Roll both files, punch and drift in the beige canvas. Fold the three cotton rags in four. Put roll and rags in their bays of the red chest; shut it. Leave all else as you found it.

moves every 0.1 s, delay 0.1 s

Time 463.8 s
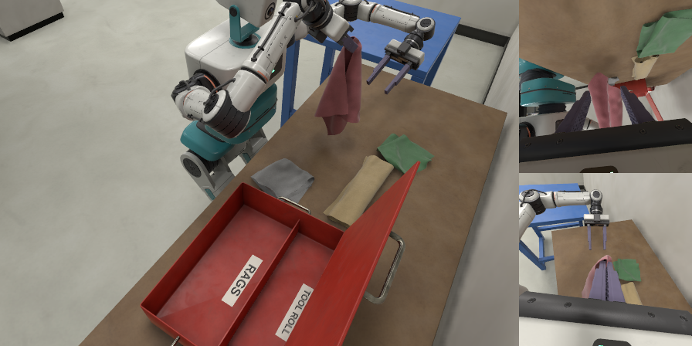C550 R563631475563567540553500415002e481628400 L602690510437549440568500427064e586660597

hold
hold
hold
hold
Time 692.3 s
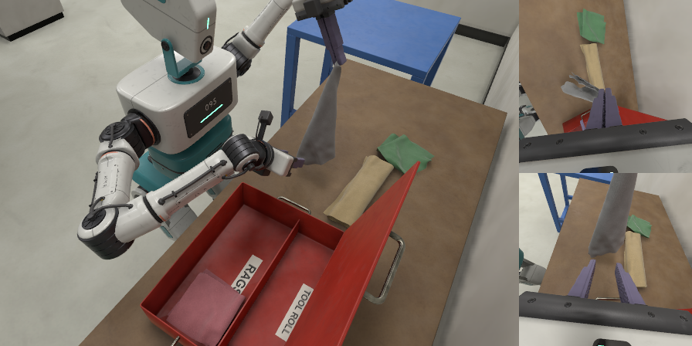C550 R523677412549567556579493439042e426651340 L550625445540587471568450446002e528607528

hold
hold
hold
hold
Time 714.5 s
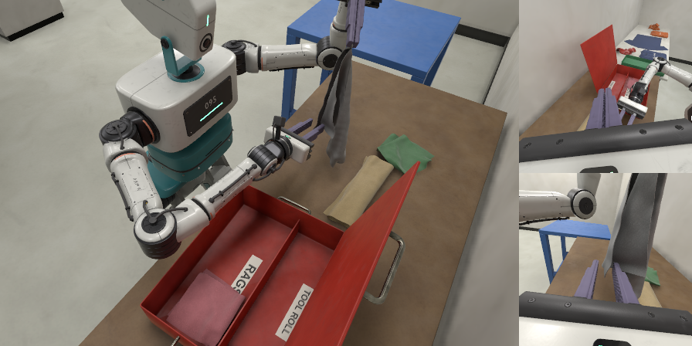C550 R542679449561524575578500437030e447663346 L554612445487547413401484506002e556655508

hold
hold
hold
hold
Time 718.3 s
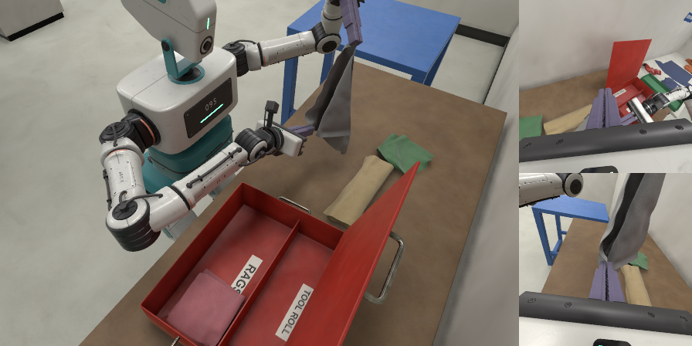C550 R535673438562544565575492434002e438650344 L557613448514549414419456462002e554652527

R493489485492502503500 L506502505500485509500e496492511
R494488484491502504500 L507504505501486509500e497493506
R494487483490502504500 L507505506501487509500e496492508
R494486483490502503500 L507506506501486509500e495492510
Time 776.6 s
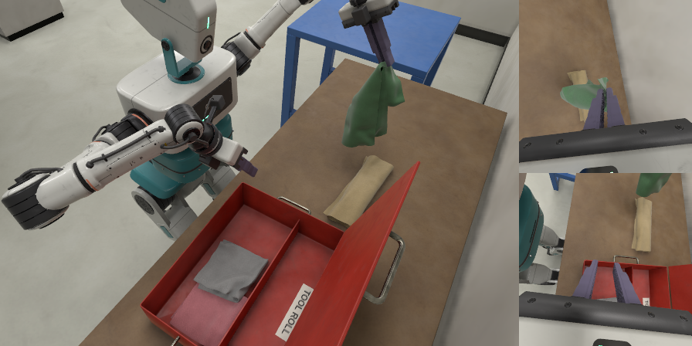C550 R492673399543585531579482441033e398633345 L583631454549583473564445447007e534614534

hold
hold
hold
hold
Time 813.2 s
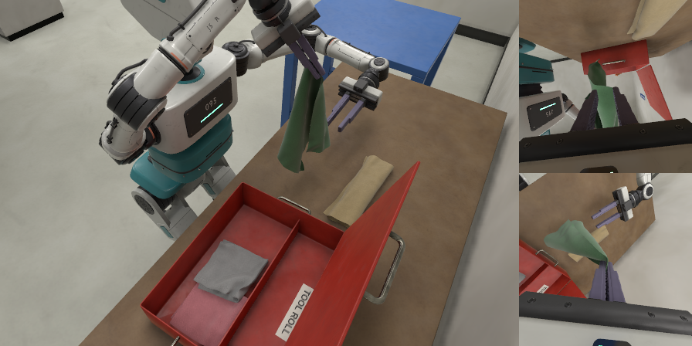C550 R533618424558581511579441520002e444604380 L555682450439524425578500437032e544669555

R499500501500492500500
hold
hold
hold
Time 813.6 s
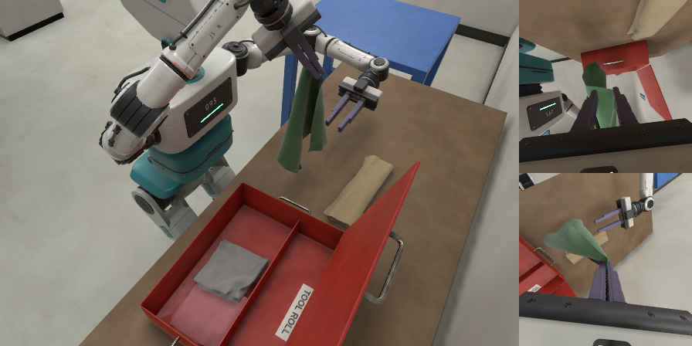C550 R533618424556581516576442528002e445606377 L555682450439524425578500437032e544669555

hold
hold
hold
hold
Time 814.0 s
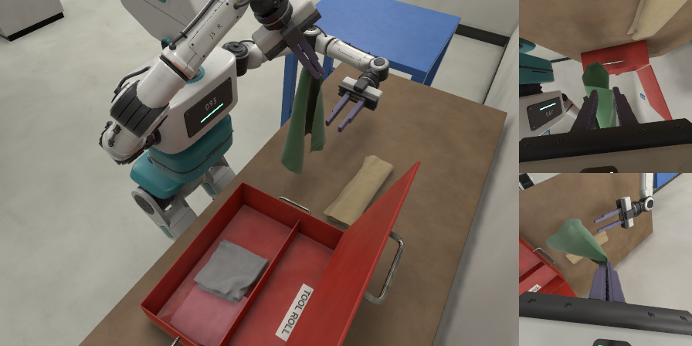C550 R533618424556581516576442528002e445606377 L555682450439524425578500437032e544669555

hold
hold
hold
hold
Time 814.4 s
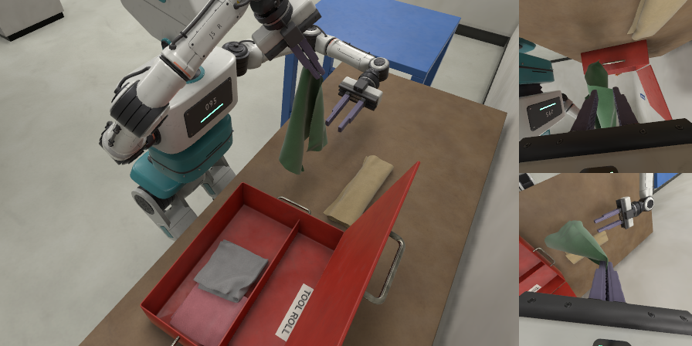C550 R533618424556581516576442528002e445606377 L555682450439524425578500437032e544669555

hold
hold
hold
hold
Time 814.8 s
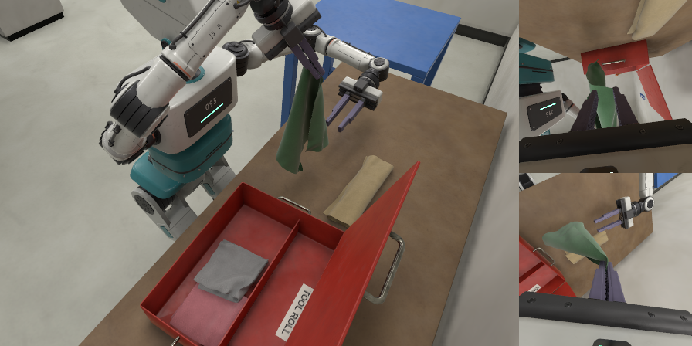C550 R533618424556581516576442528002e445606377 L555682450439524425578500437032e544669555

hold
hold
hold
hold
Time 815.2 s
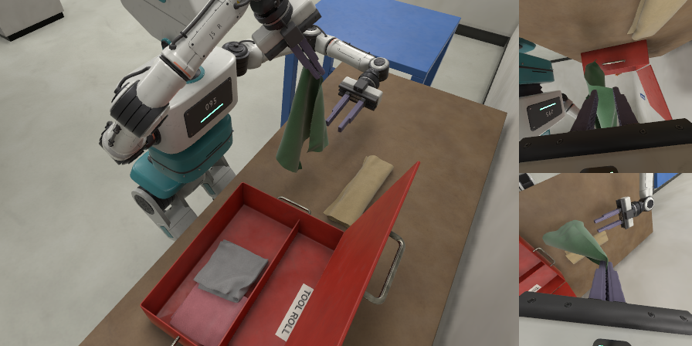C550 R533618424556581516576442528002e445606377 L555682450439524425578500437032e544669555

hold
hold
hold
hold
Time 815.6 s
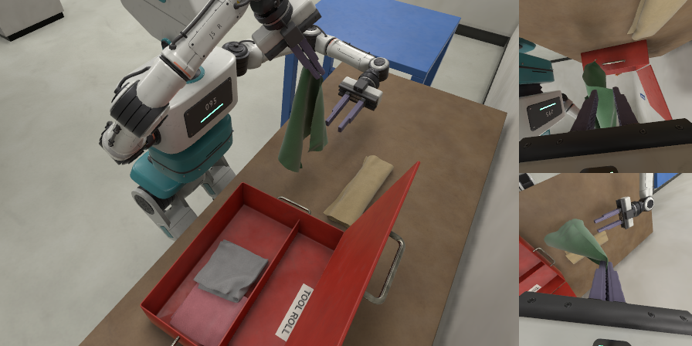C550 R533618424556581516576442528002e445606377 L555682450439524425578500437032e544669555

hold
hold
hold
hold
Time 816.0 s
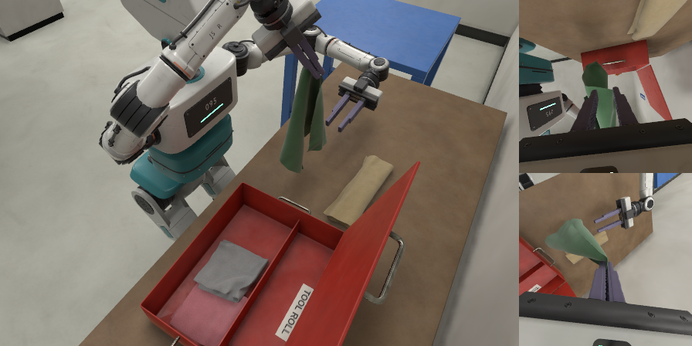C550 R533618424556581516576442528002e445606377 L555682450439524425578500437032e544669555

hold
hold
hold
hold
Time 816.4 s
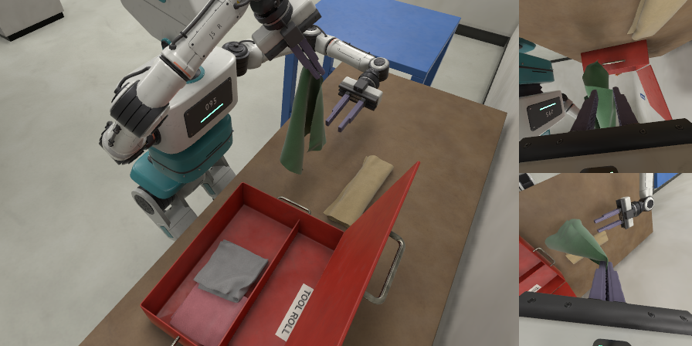C550 R533618424556581516576442528002e445606377 L555682450439524425578500437032e544669555

hold
hold
hold
hold
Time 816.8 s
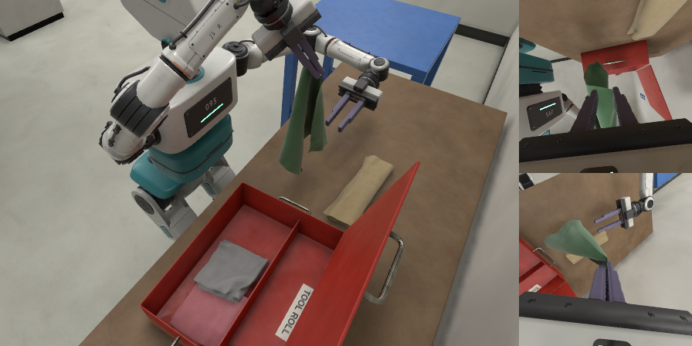C550 R533618424556581516576442528002e445606377 L555682450439524425578500437032e544669555

hold
hold
hold
hold
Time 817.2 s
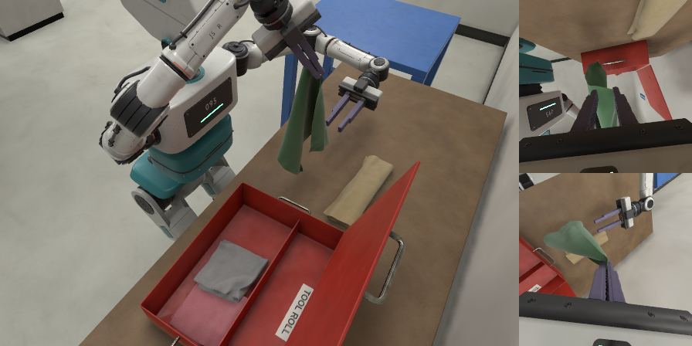C550 R533618424556581516576442528002e445606377 L555682450439524425578500437032e544669555

hold
hold
hold
hold
hold
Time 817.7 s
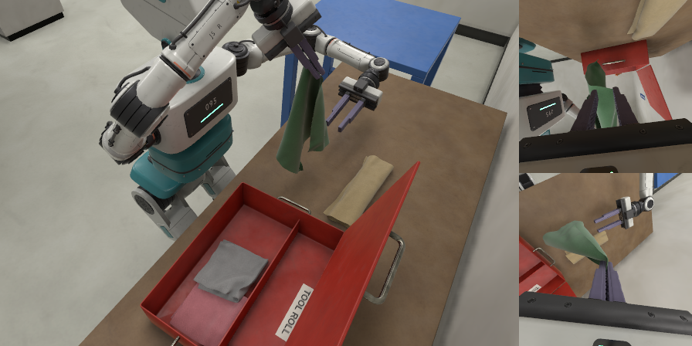C550 R533618424556581516576442528002e445606377 L555682450439524425578500437032e544669555

hold
hold
hold
hold
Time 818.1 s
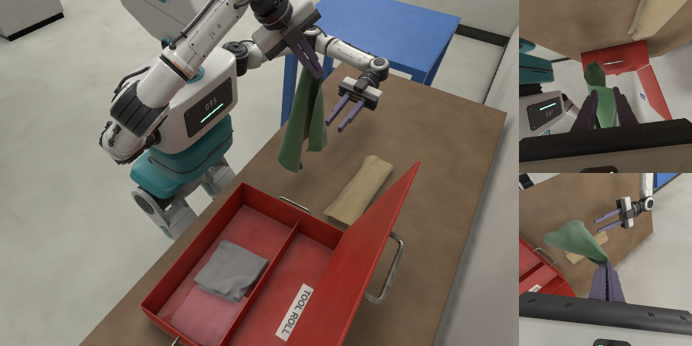C550 R533618424556581516576442528002e445606377 L555682450439524425578500437032e544669555

hold
hold
hold
hold
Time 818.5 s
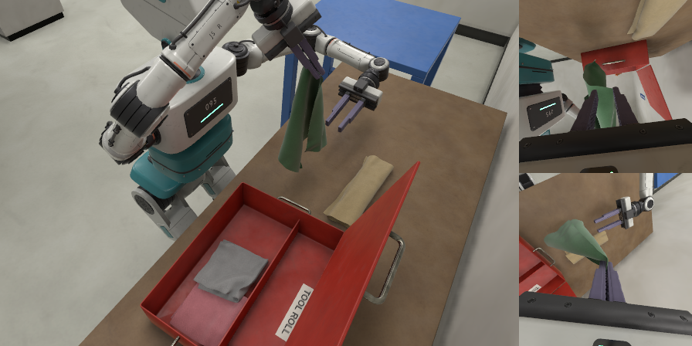C550 R533618424556581516576442528002e445606377 L555682450439524425578500437032e544669555

hold
hold
hold
hold
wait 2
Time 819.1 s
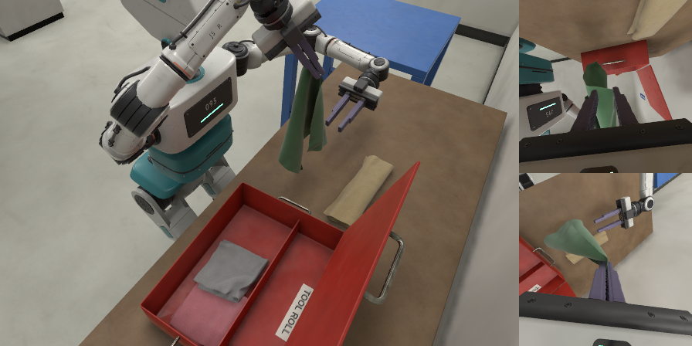C550 R533618424556581516576442528002e445606377 L555682450439524425578500437032e544669555

hold
hold
hold
hold
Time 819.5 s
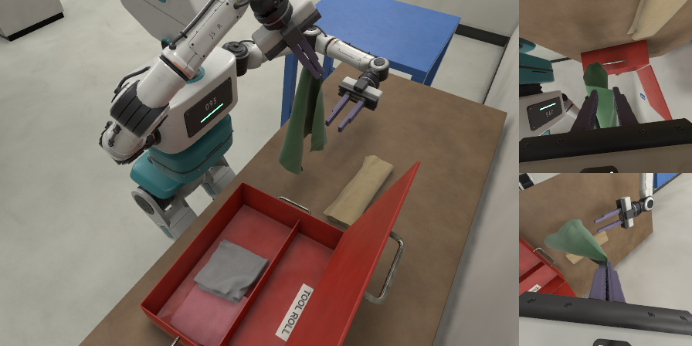C550 R533618424556581516576442528002e445606377 L555682450439524425578500437032e544669555

hold
hold
L494498501501497500500
L488496501501494500500
L484494502500493499500
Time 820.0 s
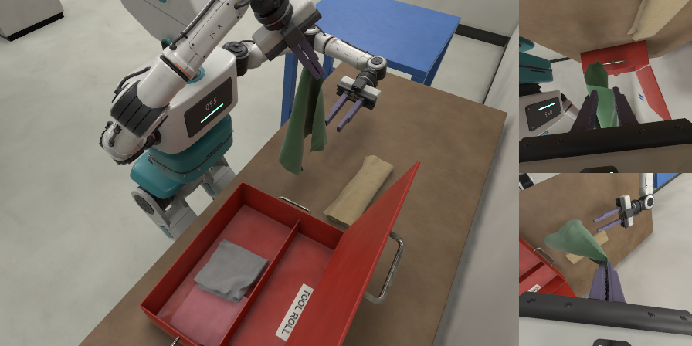C550 R533618424556581516576442527002e445606377 L553681450441525423580500439032e543669557

L482494503500493500500
L480493503501493500500
L479493503501493500500
L478492503500493500500
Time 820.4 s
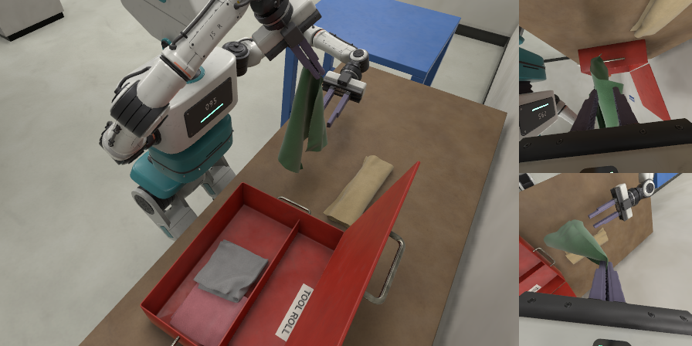C550 R533618424556581516576442528002e445606377 L545678451450526417586500449032e535667567

L478492503500493500500
L478493503501493499500
L479493503501494499500
L481493503500494500500
